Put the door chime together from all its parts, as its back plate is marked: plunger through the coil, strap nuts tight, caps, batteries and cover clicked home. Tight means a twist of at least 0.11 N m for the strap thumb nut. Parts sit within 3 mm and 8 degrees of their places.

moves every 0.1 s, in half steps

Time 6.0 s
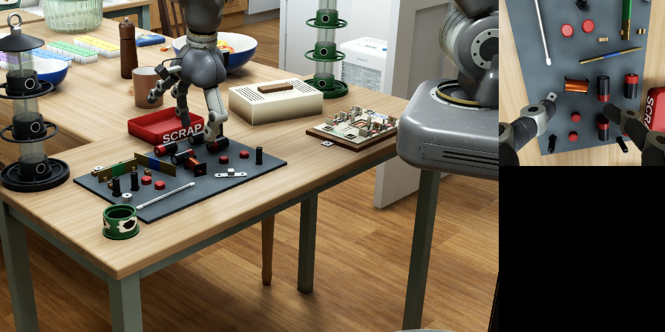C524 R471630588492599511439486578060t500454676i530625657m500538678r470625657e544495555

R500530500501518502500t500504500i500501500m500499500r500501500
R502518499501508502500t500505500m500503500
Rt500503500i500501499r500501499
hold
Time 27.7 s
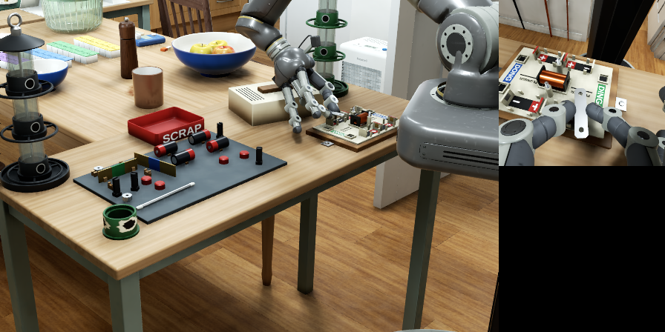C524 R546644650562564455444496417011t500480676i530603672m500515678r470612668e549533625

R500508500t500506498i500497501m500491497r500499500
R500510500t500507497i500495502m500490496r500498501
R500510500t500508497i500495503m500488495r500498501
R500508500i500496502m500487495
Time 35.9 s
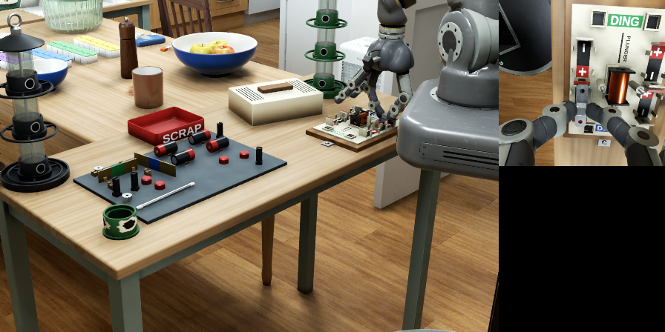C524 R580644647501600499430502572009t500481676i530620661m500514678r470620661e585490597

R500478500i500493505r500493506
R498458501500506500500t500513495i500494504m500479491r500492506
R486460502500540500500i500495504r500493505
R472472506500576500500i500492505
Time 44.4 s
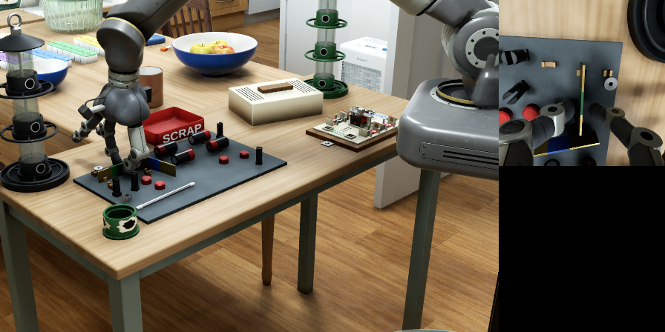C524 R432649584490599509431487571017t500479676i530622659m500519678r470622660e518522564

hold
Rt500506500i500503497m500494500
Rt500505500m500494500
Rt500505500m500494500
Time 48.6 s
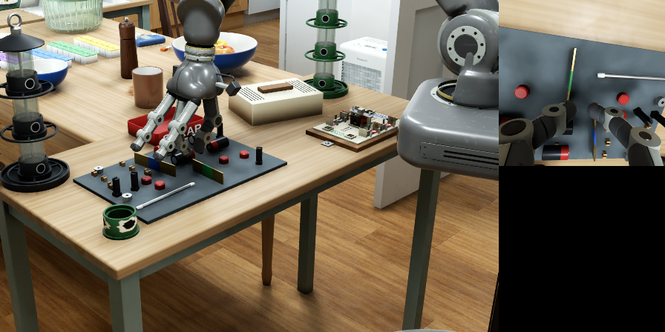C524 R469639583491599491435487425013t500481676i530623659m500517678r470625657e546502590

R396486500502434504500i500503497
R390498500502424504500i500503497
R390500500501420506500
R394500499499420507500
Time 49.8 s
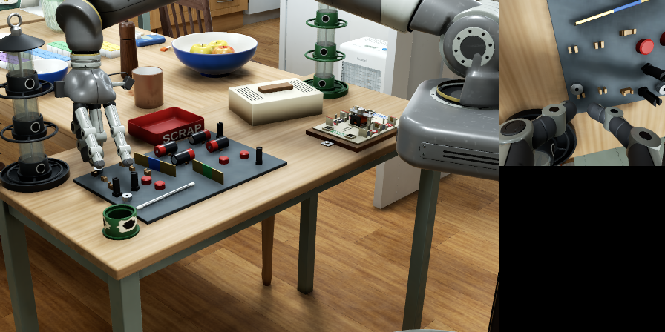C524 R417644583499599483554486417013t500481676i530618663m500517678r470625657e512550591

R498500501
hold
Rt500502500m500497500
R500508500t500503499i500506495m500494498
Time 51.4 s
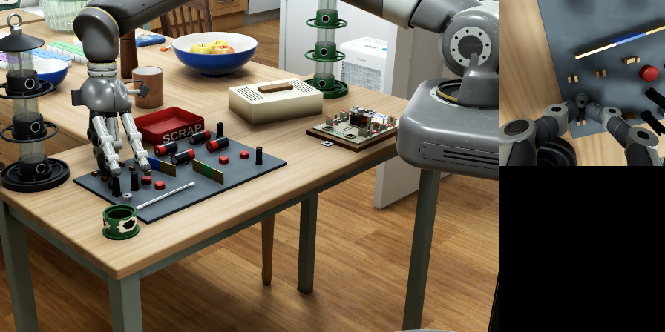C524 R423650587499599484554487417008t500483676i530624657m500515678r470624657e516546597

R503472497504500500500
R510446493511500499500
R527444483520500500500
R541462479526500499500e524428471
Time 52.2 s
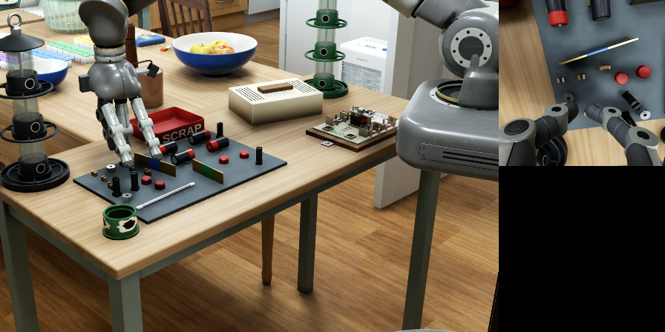C524 R430638584500600500554500416008t500483676i530624657m500514678r470624657e521530591

R500500500
hold
Rt500496501m500504501
Rt500478507m500522506
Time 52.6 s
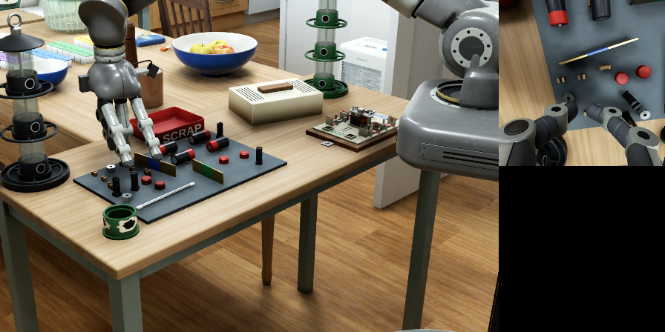C524 R430638584500600500554500416012t500481677i530624657m500517679r470624657e521531591

Rt500454507m500543506
Rt500437500m500562500
Rt500445495m500550496
Rt500466493m500535493
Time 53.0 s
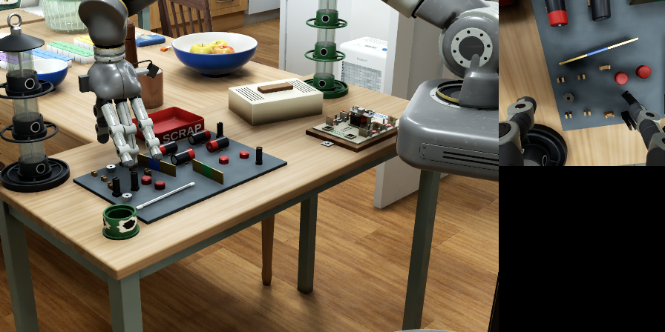C524 R430638584500600500554500416136t500420681i530624657m500580681r470624657e521531591

Rt500483495
Rt500489496
hold
R500496500t500506499m500492500
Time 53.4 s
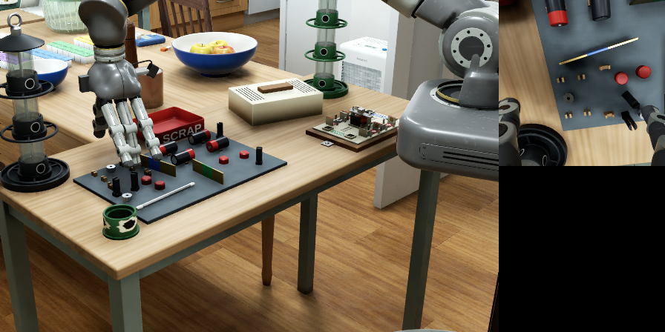C524 R430638584500600500554500416152t500407676i530624657m500590678r470624657e521531591

R500490500t500512500m500488500
R505484497m500489500
R513480494500498500500t500509499m500490500
R522480490t500508499m500489500
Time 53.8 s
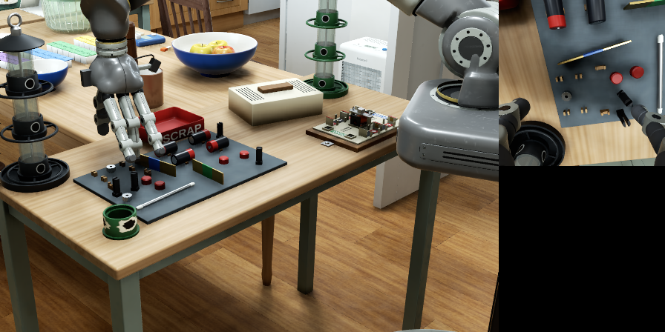C524 R432635583500600500554500416133t500420677i530624657m500576678r470624657e522528591

R533486485500496500500t500507499m500489499
R540494481499494498500t500507499m500489499
R545498479497494499500t500507500m500489500
R549498477497492499500t500507500m500487500
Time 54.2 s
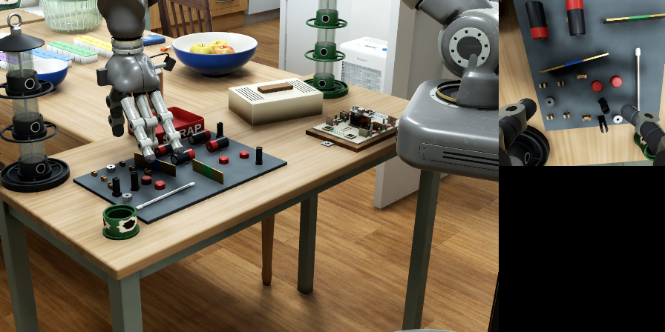C524 R441634578500600499558499419107t500429676i530624657m500560678r470624657e528521592

R552498478499492498500t500508500m500487500
R549500477499492498500t500509500m500488499
R547502478497490499500t500509500m500488493
R548506480497490497500t500509500m500488488
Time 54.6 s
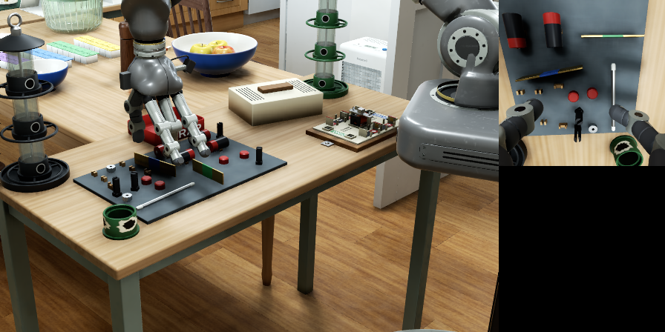C524 R451634574500600499563499423085t500437676i530624657m500546676r470624657e534514592

R548512480498492496500t500510500m500487485
R544518480499492498500t500510500m500489489
R541524479499490498500t500510498m500490494
R534530484499492498500t500511492m500491498
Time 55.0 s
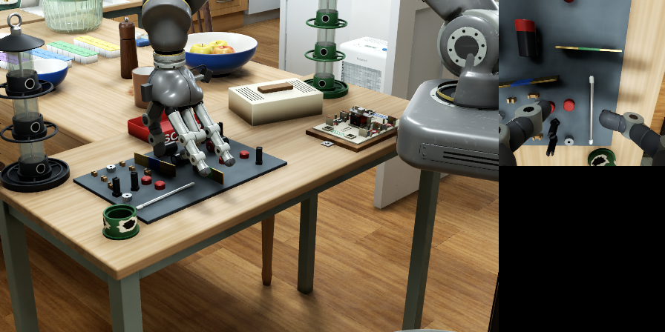C524 R462638569502600498569497428056t500450675i530624657m500529660r470624657e537511592

R525536488499494498500t500512487m500494500
R518536492497494499500t500512484m500495500
R513534494497494499500t500511489m500495500
R508530498t500509494
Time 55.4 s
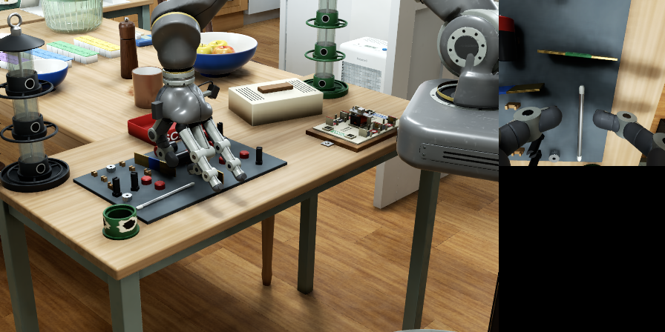C524 R466646567503600497572496431033t500466658i530624657m500522660r470624657e536513593

R504526498500498500500t500507498m500497500
R502518499500498500500t500505500
R502514499t500505501
R500510500t500506501
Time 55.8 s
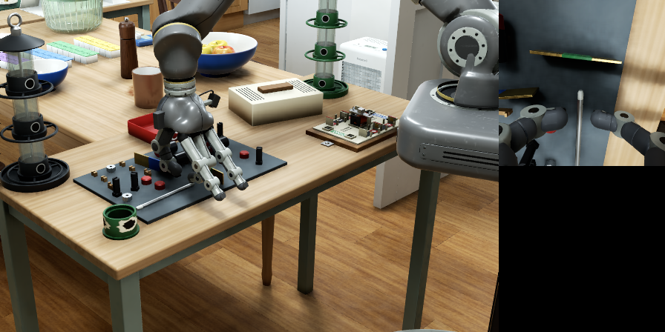C524 R466650567503600497573496431024t500472658i530624657m500520660r470624657e534515594

Rt500505500
Rt500500499m500499500
Rt500502499i500499501m500495498r500499501
Rt500502500i500500499m500500499r500500499
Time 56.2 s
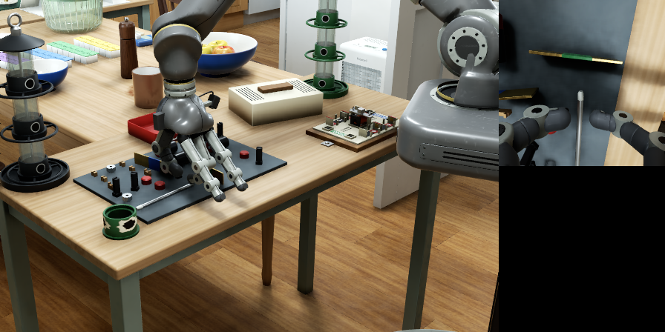C524 R466651567503600497573496431019t500475657i530624658m500518659r470624658e534516594

R500506500t500502500i500499500m500497499r500499500
R501516502t500502500i500502498m500502501r500502498
R501520502i500503497m500502501r500503497
R500520500i500503497r500503497
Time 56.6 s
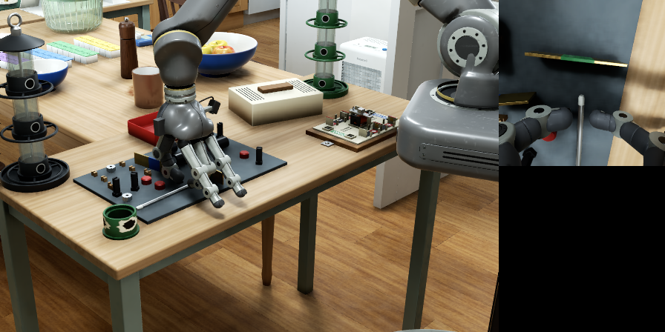C524 R466654567503600497573496431018t500477658i530621660m500519660r470621660e532517594

R499514498i500505496r500505496
R500506500i500503497
Rr500505496
Ri500505496r500503497
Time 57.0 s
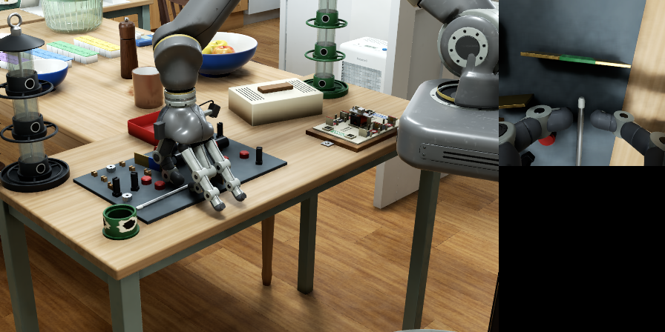C524 R466655567503600497573496431019t500478658i530620661m500520660r470623658e531518594

Ri500503497
Rt500505500i500505495m500495500
hold
Rm500495500
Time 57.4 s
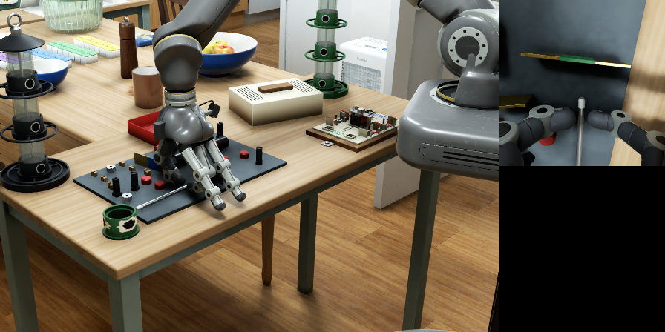C524 R466655567503600497573496431011t500481658i530620661m500516660r470625657e532518594

Rt500504500m500495500
Rm500495500
Rt500503500m500495500
Rt500504500m500495500
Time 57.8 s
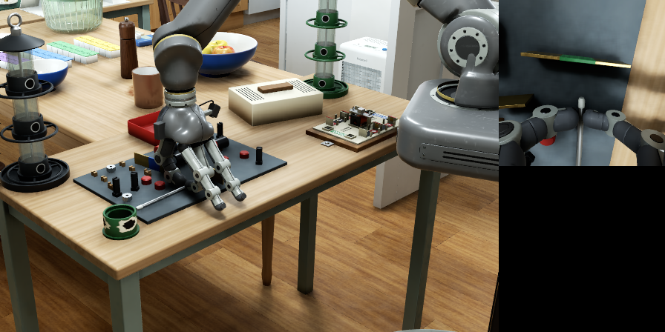C524 R466655567503600497573496431003t500484658i530620661m500510660r470625657e532518594

Rt500504500m500496500
Rt500501500m500500499
Rt500500499i500504496m500497498r500498502
Rt500502498i500501499m500495497r500493506
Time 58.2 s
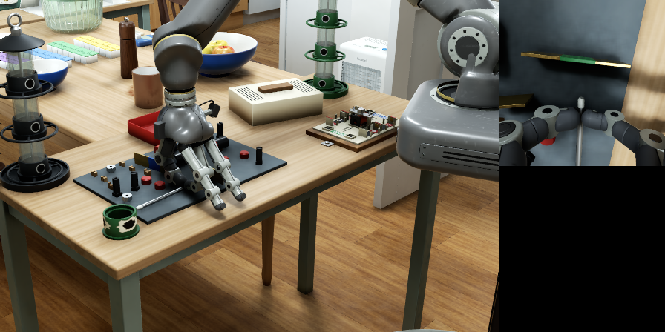C524 R466655567503600497573496431000t500486658i530619662m500509660r470624658e532518594

Rt500502498i500498502r500493506
Rt500503498i500496503m500494497r500492506
Ri500495504r500492506
Ri500494504r500492506
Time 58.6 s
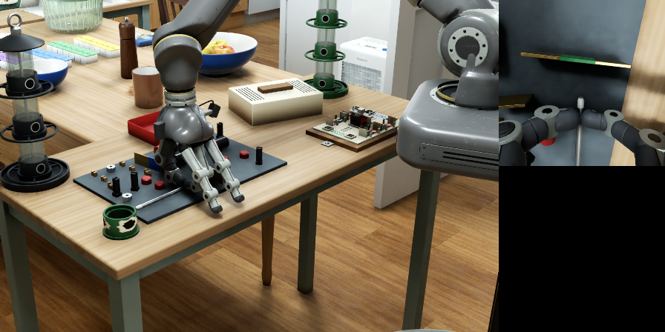C524 R466655567503600497573496431000t500486658i530614666m500509660r470614665e532518594

Ri500494504r500492505
Ri500495503r500492505
R503488501t500505497i500495503m500491495r500492505
R503466503500504500500t500506497m500490495r500492504
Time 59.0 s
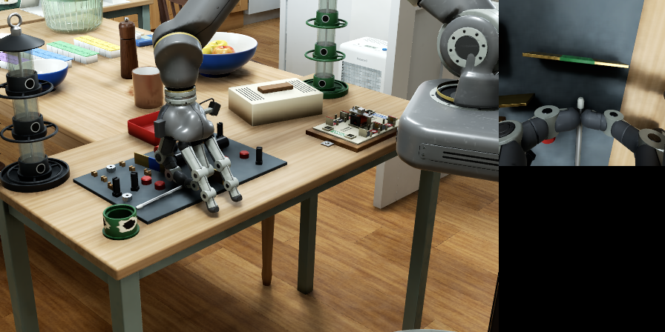C524 R467653567503600497572496431000t500486658i530607671m500509660r470604672e532518594

R520450515500522500500i500496502m500489494
R545448536500550500500t500507496m500488493r500496502
R564460552500574500500t500508496i500496502m500487493r500498501
R573478558500584500500t500509495i500495502m500487492r500497501
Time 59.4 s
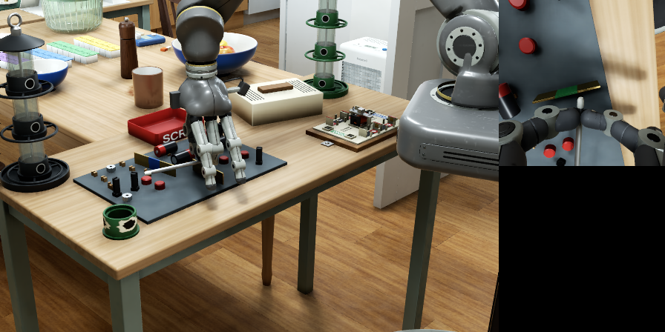C524 R477644576501600496536496407000t500486658i530603673m500508660r470599674e544507593

R573490558498588501500i500495503r500497502
R573496557498592501500i500495503r500497501
R570500556500594500500i500495502m500486492r500498501
R569500554499594498500i500498501r500498501
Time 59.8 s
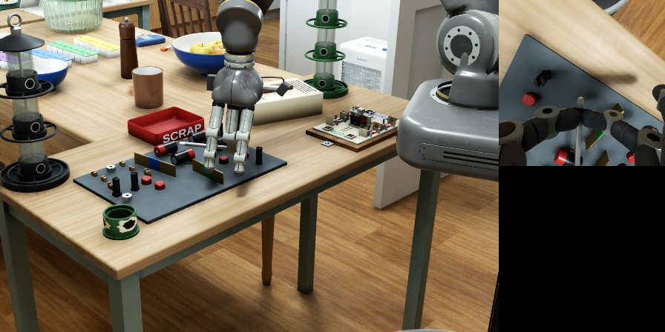C524 R491643587497600496475496403000t500486658i530597676m500509660r470595676e556497591

R566500553499594498500i500498500
R566500553502596499500
R566500551502596499500
R567498550502594499500
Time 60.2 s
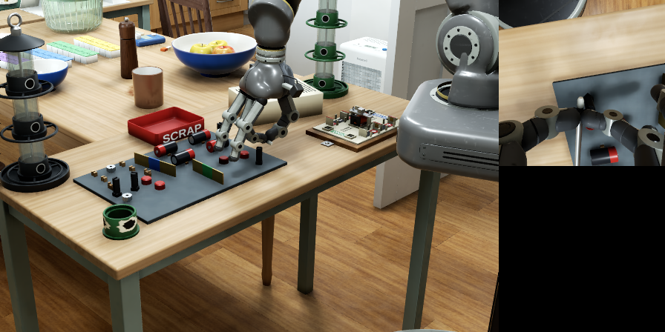C524 R506643599495600499416495447000t500486658i530595676m500508661r470595676e563492586

R568500552502594499500
R568500552502594499500
R570500556502592499500
R573500558502590499500
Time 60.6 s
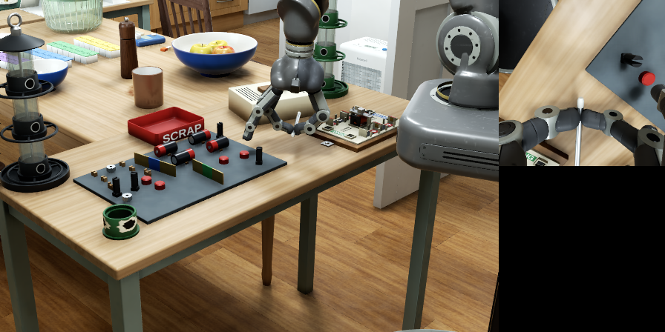C524 R524643613496600503403496526000t500486658i530595676m500508661r470595676e567489583

R570506556502582499500
R564514552502570499500
R551524538499552498500
R531530523499532498500
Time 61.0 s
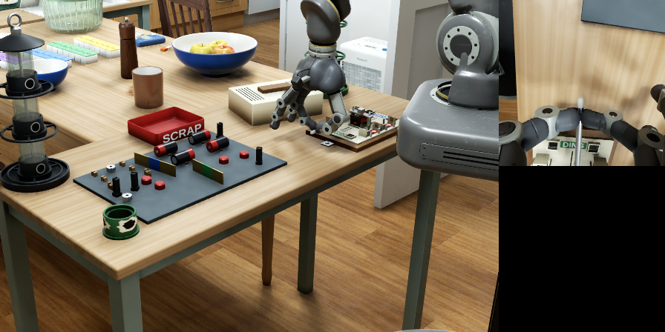C524 R537647623498600504427496568000t500486658i530595676m500508661r470595676e568490586

R512524512502516499500
R503510503
R501502497
hold
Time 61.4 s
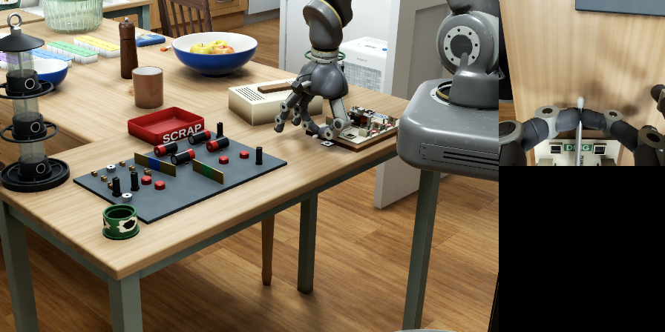C524 R538650624498600505430496571000t500486658i530595676m500508661r470595676e566491588

hold
R500504500500500500500
R501506502500502500500
R502504504
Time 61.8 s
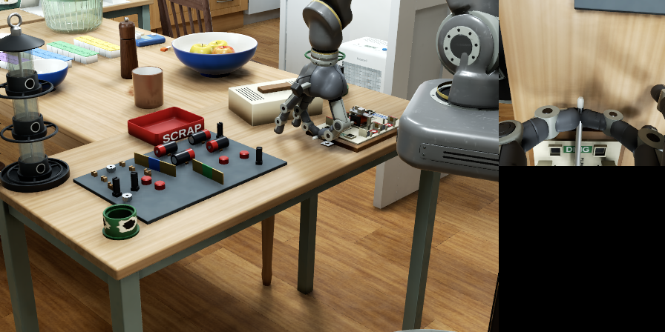C524 R538651624499600505431496572000t500486658i530595676m500508661r470595676e565492588

R503500505
R507498506
R510500508
R511500510
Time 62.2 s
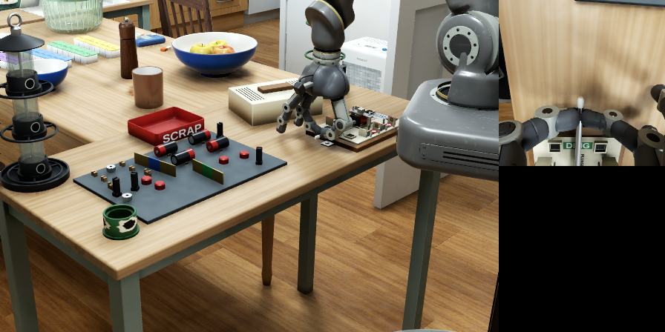C524 R539651626499600505431496572000t500486658i530595676m500508661r470595676e566492589

R509500509
hold
hold
hold
R517498517
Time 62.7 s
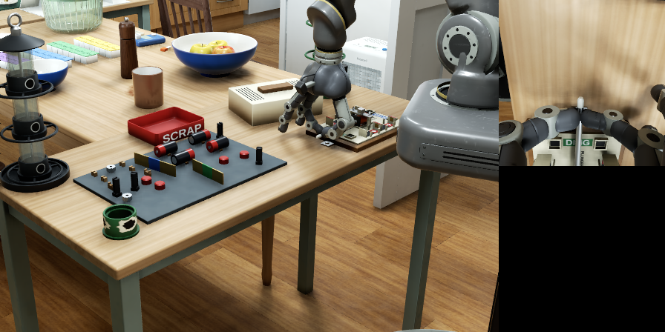C524 R540651626499600505431496572000t500486658i530595676m500508661r470595676e567492590

R532498531
R538500535
R536500534
R534500535
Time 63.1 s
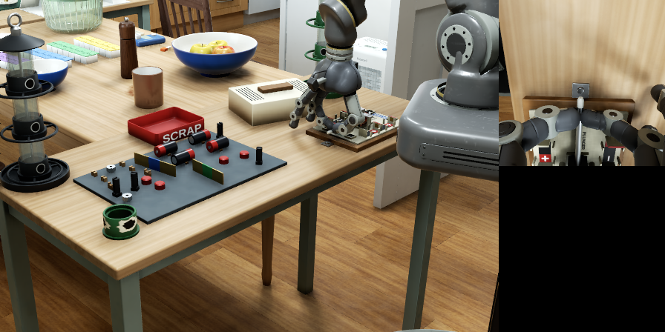C524 R548651634498600504431496572000t500486658i530595676m500508661r470595676e571492594

R533500533
R523500520
hold
hold
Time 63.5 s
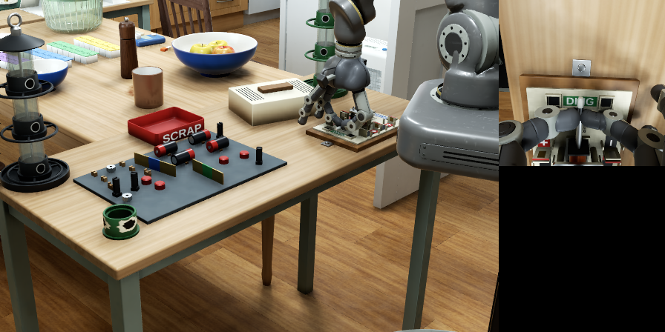C524 R553651638498600504431496572000t500486658i530595676m500508661r470595676e574493597

hold
hold
Rt500504498m500493496
Rt500499500m500499500
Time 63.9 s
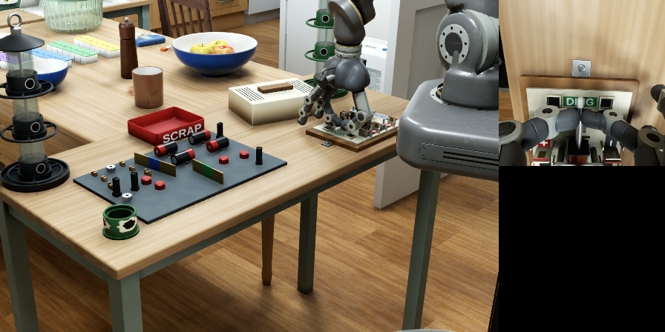C524 R552651638499600505431496572000t500486658i530595676m500508661r470595676e574493597

Rt500498500m500501500
Rt500497500m500503500
Rt500496500m500505500
Rt500494500i500511495m500509500r500511494
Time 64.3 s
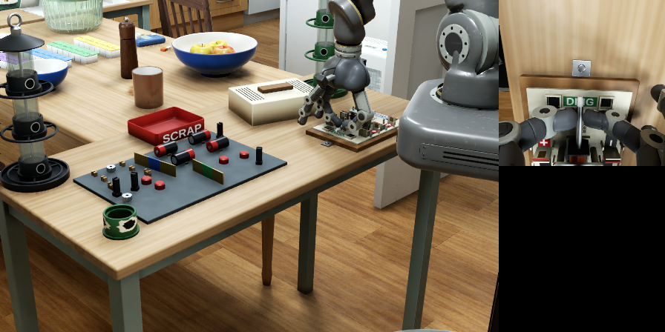C524 R552651638499600505431496572006t500482658i530595676m500512661r470595676e574493597

Rt500496500i500517491r500517491
Ri500517490r500517490
Ri500516489r500516489
Ri500513490m500501499r500514490
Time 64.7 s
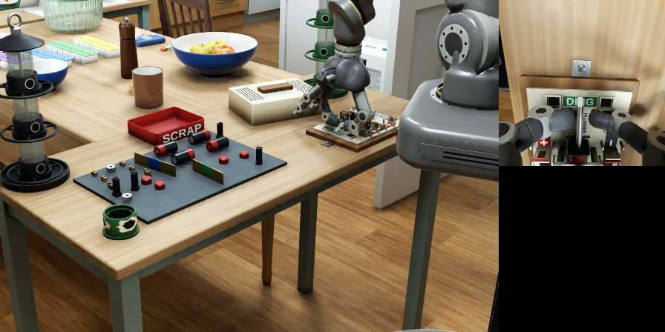C524 R552651638499600505431496572015t500479658i530616664m500518661r470616664e574493597

R493500494498500501500i500510492r500510492
R483502482497500503500t500501500i500506495r500506495
R474502472
R470504470
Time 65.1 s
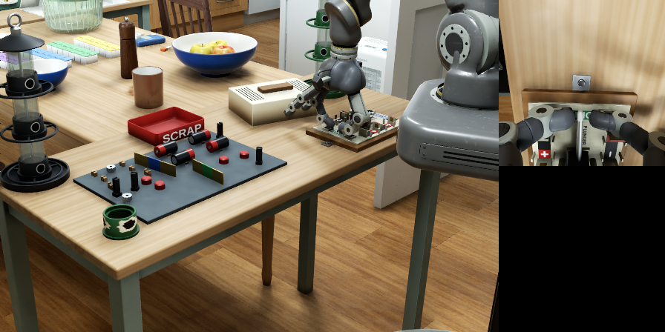C524 R548651634497600504431495572015t500480658i530624657m500518660r470624657e573493596

R476504476
R489502490
hold
hold
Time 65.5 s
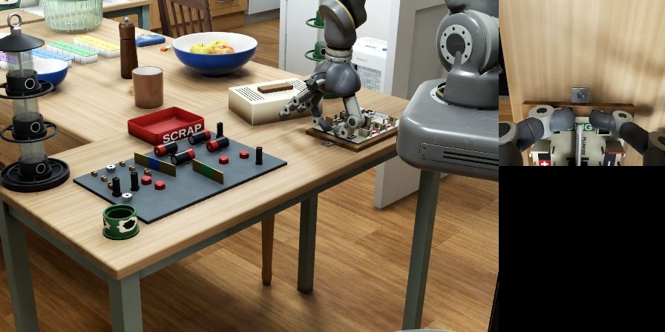C524 R546651632497600504431495572015t500480658i530624657m500518660r470624657e571493595

hold
Rt500505499m500495500
hold
Rt500505500
Rm500495500
